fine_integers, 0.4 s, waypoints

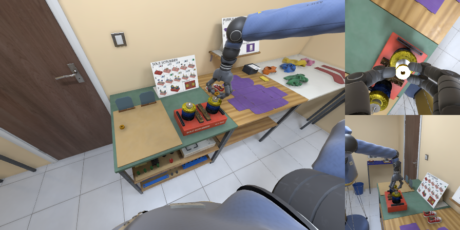R 682 -429 973, 0 0 -100, -81 -59 0, 24, tips 0 -25 159, 15 21 160, -15 21 160. Head -12 47. Camera 133 -24 1453, 67 -14 -73, -21 -98 0
68231,-42887,97286,-27988,14174,-27,2395,0,-2539,15859,1517,2139,15996,-1517,2074,15994,-2088,8188

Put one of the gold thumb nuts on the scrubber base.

68244,-42976,96169,-27982,14172,-30,920,0,-1988,15651,1517,1562,15781,-1517,1596,15785,-2093,8188
